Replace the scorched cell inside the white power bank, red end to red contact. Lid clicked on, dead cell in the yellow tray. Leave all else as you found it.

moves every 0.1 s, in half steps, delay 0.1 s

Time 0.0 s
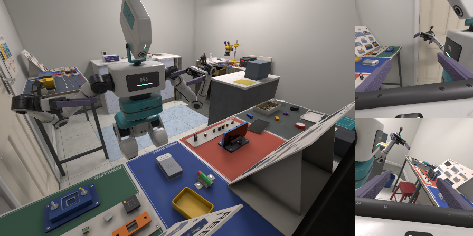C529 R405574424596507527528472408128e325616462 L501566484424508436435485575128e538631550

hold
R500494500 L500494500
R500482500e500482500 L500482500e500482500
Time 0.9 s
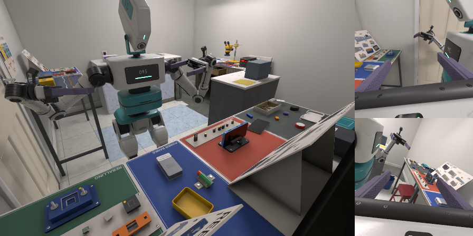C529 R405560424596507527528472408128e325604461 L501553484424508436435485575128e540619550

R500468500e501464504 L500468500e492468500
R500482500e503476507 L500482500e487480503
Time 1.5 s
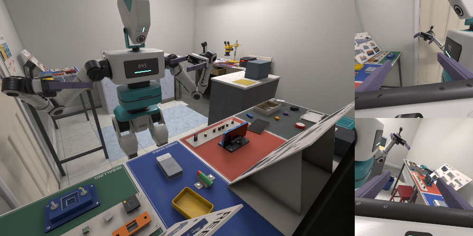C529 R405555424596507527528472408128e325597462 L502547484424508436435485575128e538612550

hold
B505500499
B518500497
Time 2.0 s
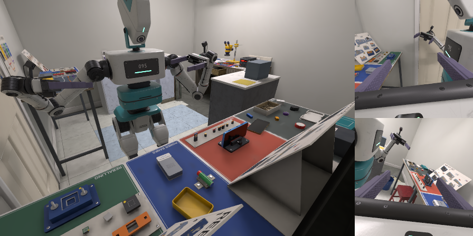C529 R406554422596507527528471408128e327597460 L503547482424508436436485575128e540612547

B553499490
B555499490
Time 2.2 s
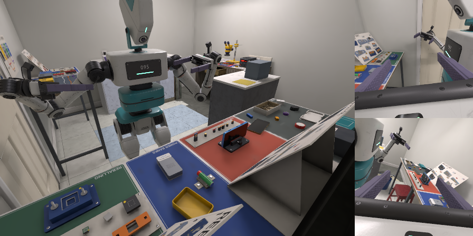C529 R411555411597507525526472408128e334597448 L509547469423508437437485576128e548612531

B552500490
B544500492
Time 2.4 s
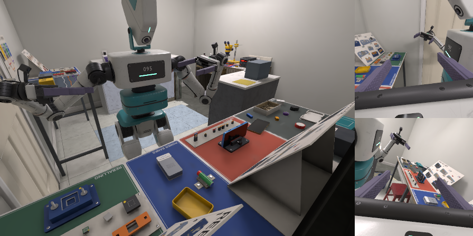C529 R416555400597507524525472407128e339597439 L514547457421508439438485577128e555612519

R500498502 B531500494
B515500497
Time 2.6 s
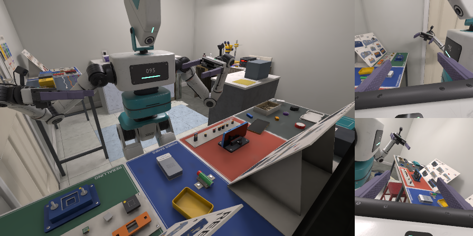C529 R419555394597507523524472407128e341597436 L518547449421508439439485578128e557612514

hold
hold
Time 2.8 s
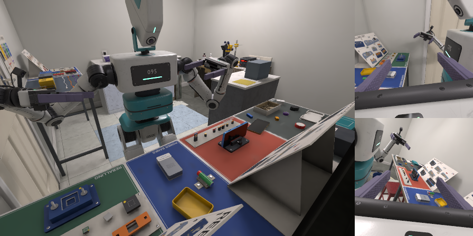C529 R420555390597507522523472407128e342597433 L520547445420508440440485578128e559612509

hold
hold
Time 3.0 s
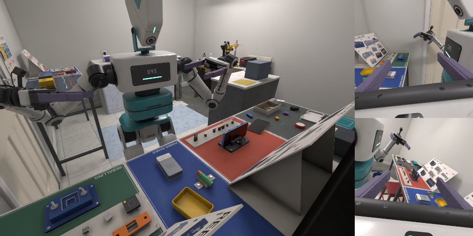C529 R420554391597507522523472407128e342597433 L519547446420508440439485578128e559612510

hold
R504502499500500500475 L501502496500500500495
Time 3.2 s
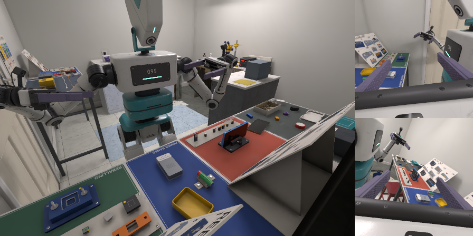C529 R420555391597507522523472407128e342597433 L519547446421508440439485578128e559612510

R522516493503504505500 L503508470507494497500
R547534484506510508460 L507514442511488496486
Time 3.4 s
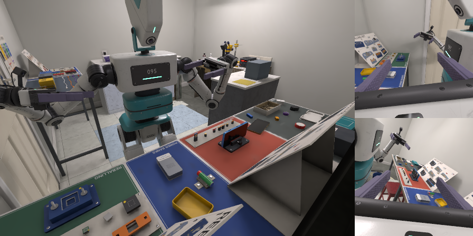C529 R420555391597507522523472407128e342597433 L519547446421508440439485578128e559612510

R567548477508514510460 L511520418515484495500
R578558473509516512460 L511526402520480494478
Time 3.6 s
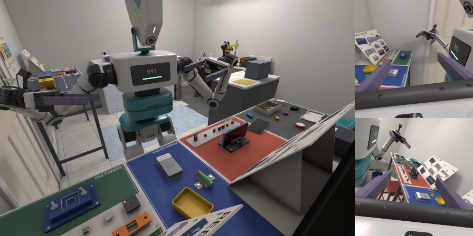C529 R425558389598510519521475406111e342597434 L520549440423512437436482575128e561610510

R583562472509516514460 L508530397522476493500
R583562472511518515460 L506530397522474493491e537458465
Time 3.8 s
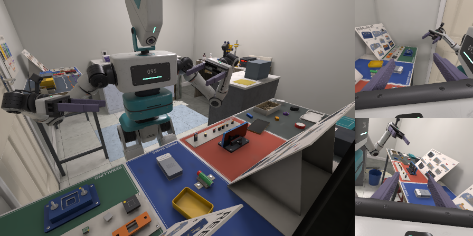C529 R434565386598513514517479404071e342597434 L521552429428518433431478569106e565606508

R581562470511518515460e484468480 L504532396524472493500e532456450
R581562470509518514469 L499534397525472491491e527454438
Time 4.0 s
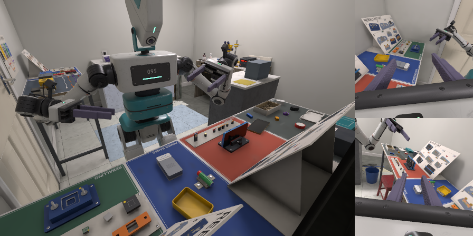C529 R443572383598519509512484402031e341595432 L521555417435527429424475560097e570601504

R583562472511518515500 L495536400525470491500e516454424
R582560474511518515500 L487536407527470492494
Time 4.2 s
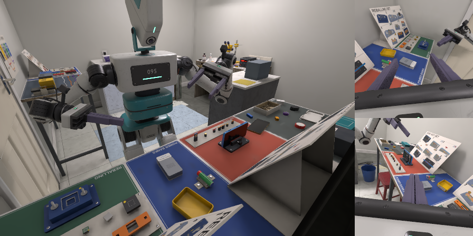C529 R452579380597524503506488401000e339590428 L521559406443536426418472549088e573596497

R569552479507518514500 L483532424525472491500
R555542484506514512500e503438441 L478528444520476492500
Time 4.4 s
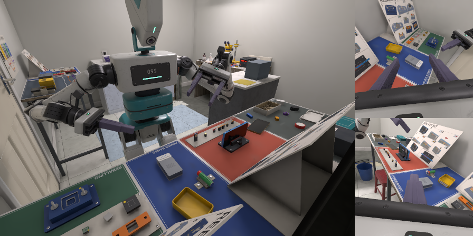C529 R462585377596529499501493400000e338583421 L520564395453546424412470537082e573591487

R549538485506514510500e521474447 L476526451518478494500
R552542481508514510500e539530456 L471534448522476493500
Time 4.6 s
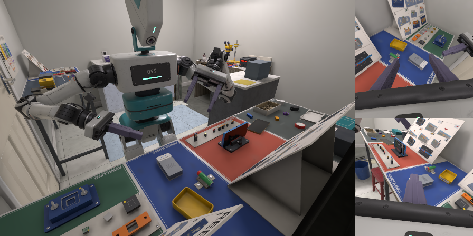C529 R469591375594535494495496400000e340576411 L517568387463555425407470524082e571586475

R561548484508512510500e557568460 L461544446529472490500
R557544486504510507500 L457550447531468491500
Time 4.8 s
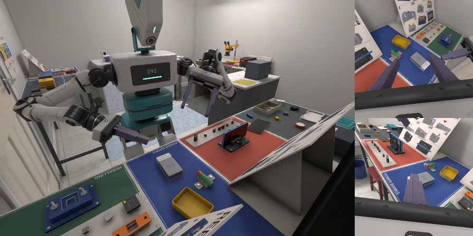C529 R476596373592538490490498400000e347583407 L513572381472563428405471512082e567582464

R539534491503506503500 L456554453531466491500
R519520496 L454556460531466489500e439450418
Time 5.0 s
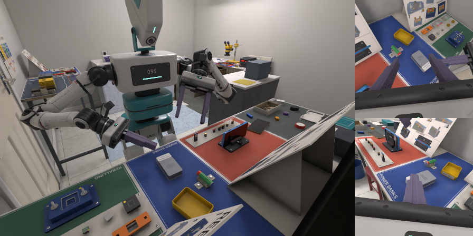C529 R480600372591540489488499401000e350587405 L510576377481570432404474500082e564580459

R506506499 L450556466533468489500e447432430
R502500500 L452558470533468491500e443422437
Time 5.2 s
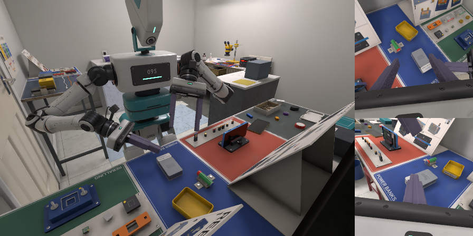C529 R483603372591541488487500401000e352590405 L504583372492579439404479484082e557574450

L453560475531468491500e429432442
L456562477529470490500e421450451
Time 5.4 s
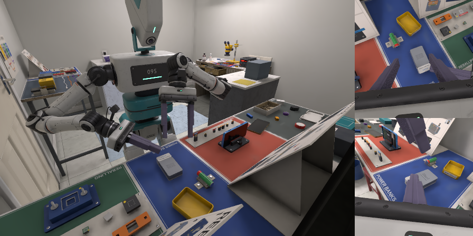C529 R483603372591541488487500401000e353590405 L499589369503586450406485470082e550566443

L461562481527474492500e417474460
L473556485517482496500e436498475
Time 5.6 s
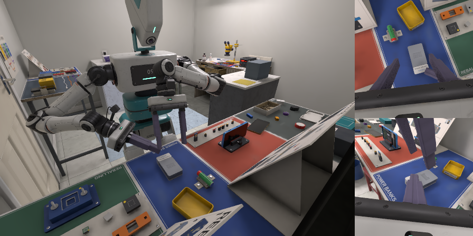C529 R483603372591541488487500401000e353590405 L494596366512591461410494458082e541560437

L486544491509490498500
L497528495
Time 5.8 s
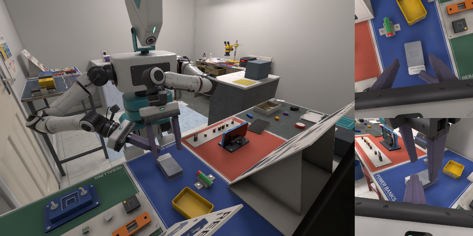C529 R483603372591541488487500401000e353590405 L491602364517594469413500450082e533559434

hold
hold
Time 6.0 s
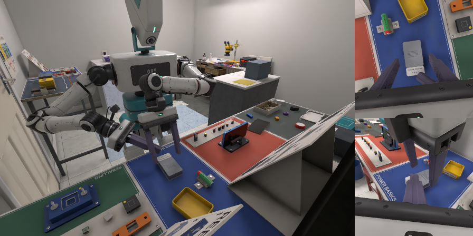C529 R483603372591541488487500401000e353590405 L491606364518594471414501449082e531560433

hold
R513518497 L503520497500500500489
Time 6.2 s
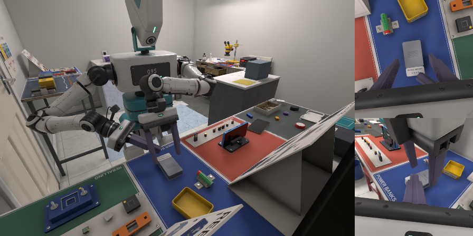C529 R483603372591541488487500401000e353590405 L491606364518594470414500449082e532560434

R526534496 L506538493500500500486
R519536496 L508538494
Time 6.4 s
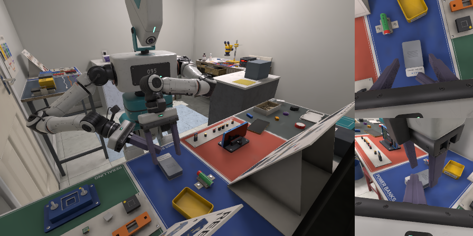C529 R484604372591541488487500401000e354591405 L491608364518594470414500449082e532561434

R504530499 L503526497
R498532501500500502500 L500514500
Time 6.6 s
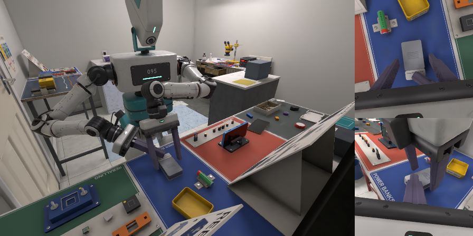C529 R487608371591540488487500401000e356594405 L492612363518594471414500449082e532563434

R498544501
hold
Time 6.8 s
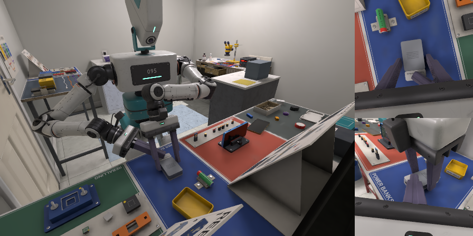C529 R487608371592537487487499401000e356595406 L492614363518594470414500449068e532564434

R495546503
L501502496502500500460
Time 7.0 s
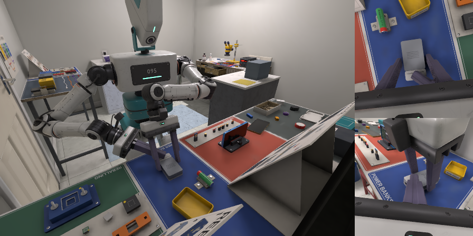C529 R487608371593535487486498401000e356595407 L492614363518594470414500449068e532564434

L501502496502500500460
L501500496500500502490
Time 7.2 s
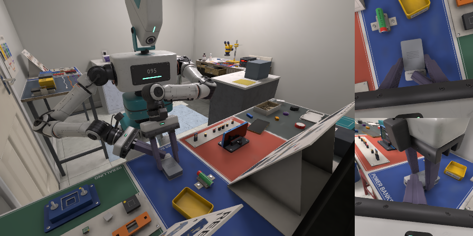C529 R487608371593535487486498401000e356596407 L492614363518594471414501449056e532564434

L501500496500500502490
R493546503 L501498496500500502490
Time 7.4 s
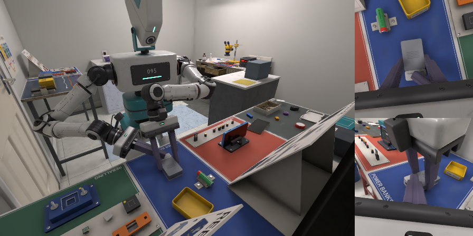C529 R487608371593535487486498401000e356596407 L492614363518594470414500449055e532564434

L501494496
L501490496
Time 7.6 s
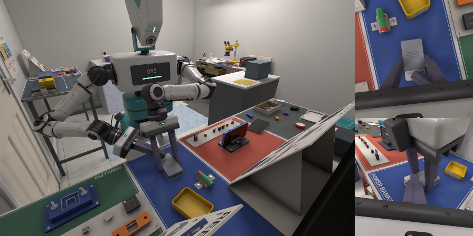C529 R487608371593535487486498401000e356596407 L492614363519594470414501449055e532564434

L501484496
R493530503 L500492498
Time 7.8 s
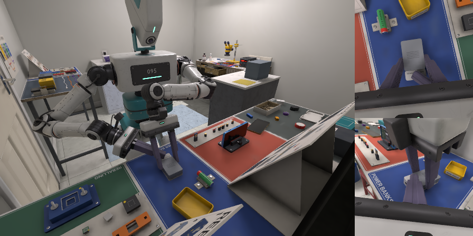C529 R487608371592536487486498401000e356595407 L492612363518594470414500449055e532564434

R493504503 L500494498
R494490501 L500496498
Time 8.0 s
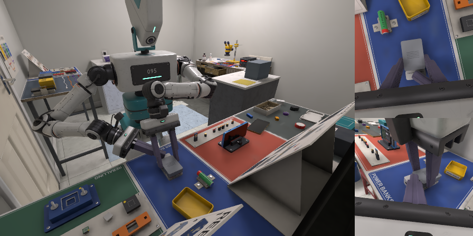C529 R487608371592537487487499401000e356595406 L492611363517594470414499449055e533563434

R498488501
L498498501
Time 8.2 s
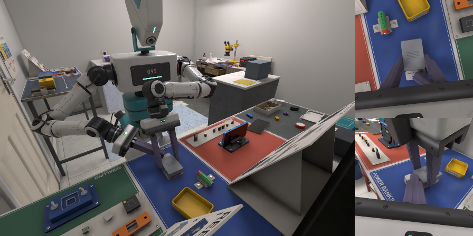C529 R486607371591540488487500401000e356594405 L492611362517594470414499449055e532563434

hold
hold
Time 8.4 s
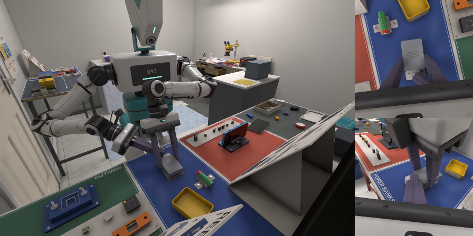C529 R486606371590541488487500401000e356594405 L492610363517594470414499449055e532563434

hold
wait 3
R481484495502502500500 L507478506500502500500
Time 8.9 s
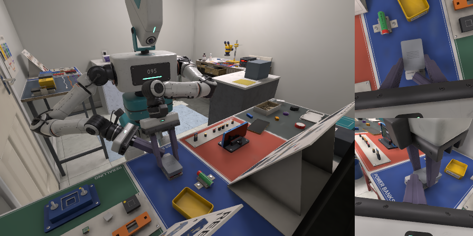C529 R486606371590541488487500401000e356594405 L492610363517594470414500449055e532563434

R463470489503506505517 L517458514500504502500
R472472469509514514500 L533462536497510505500
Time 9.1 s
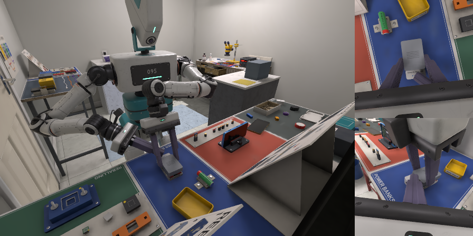C529 R484605371590541487486500401000e354592405 L492609363517594470414500449055e533562434

R492482447515526522522 L546478558494516509500
R507492450518534527500 L537494578493516511500e594516553
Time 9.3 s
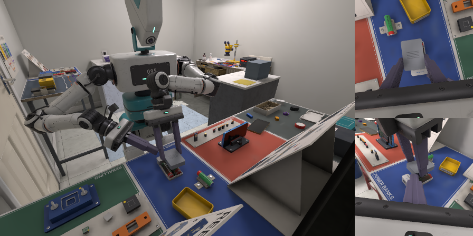C529 R481601366586548483478504402000e356589400 L497603368513593467411496454055e545562439

R516502469519536531500 L516504592496514509500e582510554
R518506484519536531500 L502508589496512507500e564514550
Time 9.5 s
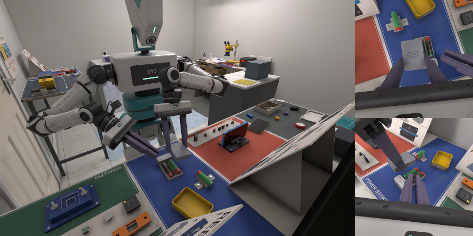C529 R482601361577559476465508407022e366590394 L500603378507593463409491460055e555564446

R523506491520536529500 L500508580499512506500e546516541
R522508495519538531500 L500506562501508504500e533514532
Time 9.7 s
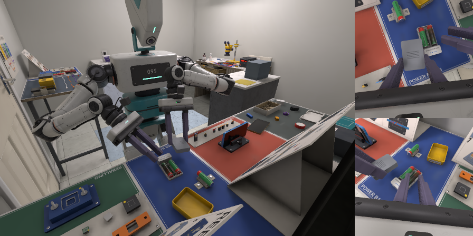C529 R484601360569567472455509411022e371591391 L500603385504592461408488463055e558565448

R521508499519538531500 L501504541501504504500
R522508503519536531500e611466462 L499504520
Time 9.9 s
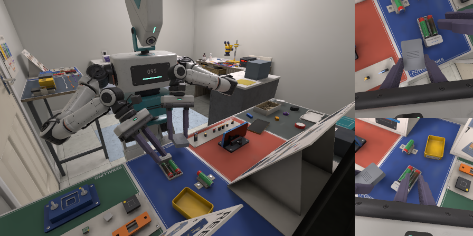C529 R486602359556576468441510420022e384590385 L501604392501592460407486466055e562566452

R523508505519534531500e600448466 L499502506500502500500
R521508507518532529500e584436472
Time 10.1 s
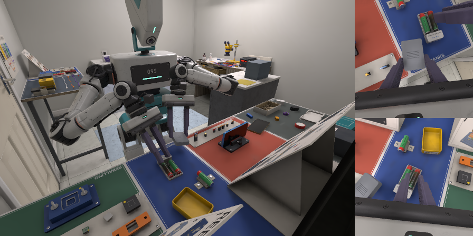C529 R489603359542585468430508429022e397586380 L501604395499592461407485467055e563567454

R517508508515528524500e568438481
R511514505510522517500e543458490
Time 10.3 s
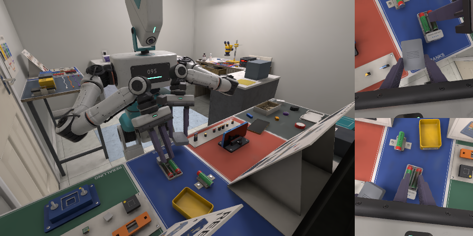C529 R491603360528591469421504439022e407579377 L500604395500592461406486468055e563567454

R506518501506514510500e523482497
R502512500503506505500e510494500
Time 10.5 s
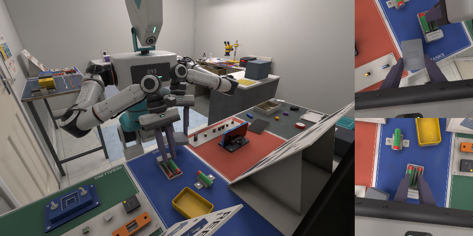C529 R493605361519594471415501447022e412574376 L500604395500592461406486468055e563567454

hold
hold
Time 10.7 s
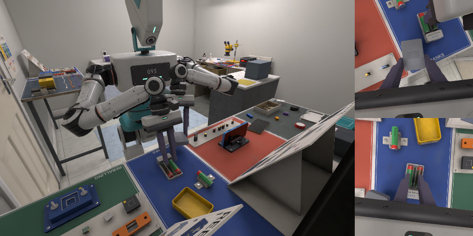C529 R493606361516595472414499450022e414573376 L500604395499592461406486468055e563567454

hold
R489514487e481494495
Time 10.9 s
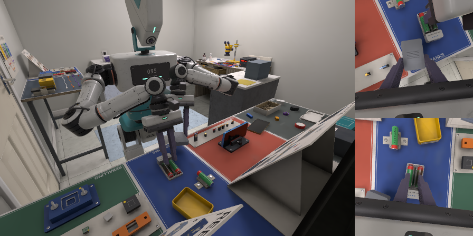C529 R493606361516595472414499449022e414573376 L500604395499592461406486468055e563567454

R477526476e461492493
R484530480e470500497
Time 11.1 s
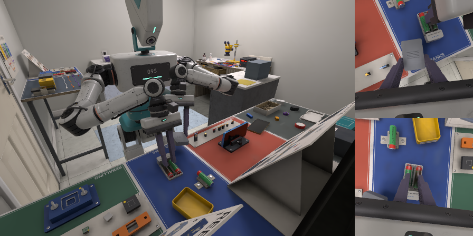C529 R490609358516595472414499449022e409572375 L500604395499592461406486468055e564567454

R498530489
R503520495
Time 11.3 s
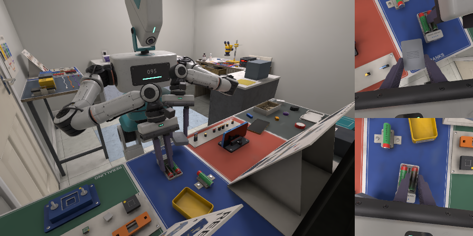C529 R490613357516595472414500449022e408573375 L500604395500592461406486468055e563567454

R501506496500502500500
L500500500
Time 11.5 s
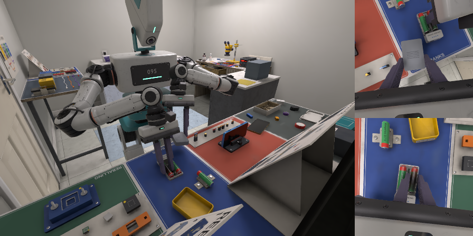C529 R490613356516595472414500449022e408573375 L500604395499592461406486468055e563567454

R500500500500500500478
hold
hold
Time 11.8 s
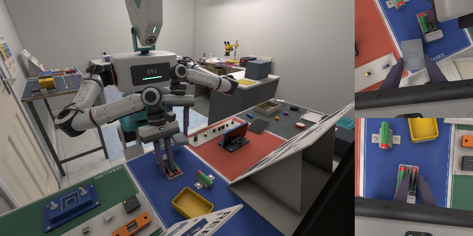C529 R490613356516595472414500450022e408573375 L500604395499592461406486468055e563567454

hold
hold
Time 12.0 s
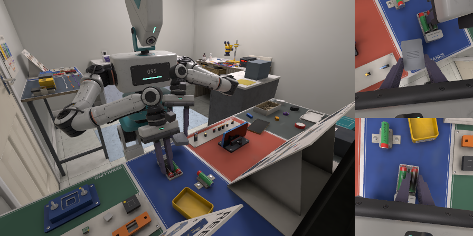C529 R490613356516595472414500450018e408573375 L500604395499592461406486468055e563567454

hold
hold
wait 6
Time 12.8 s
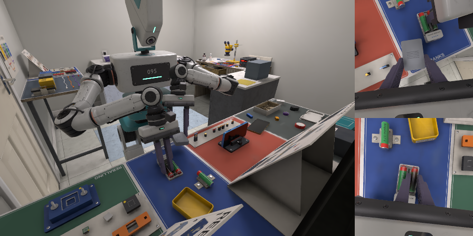C529 R490613356516595472414500450018e408573375 L500604395499592461406486468055e564567454

hold
hold
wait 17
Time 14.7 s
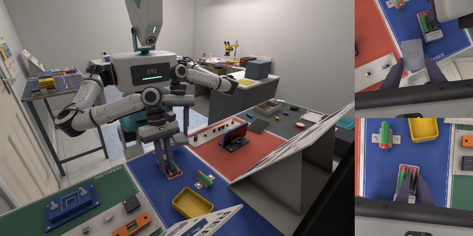C529 R490613356516595472414500450018e408573375 L500604395499592461406486468055e564567454

hold
hold
hold
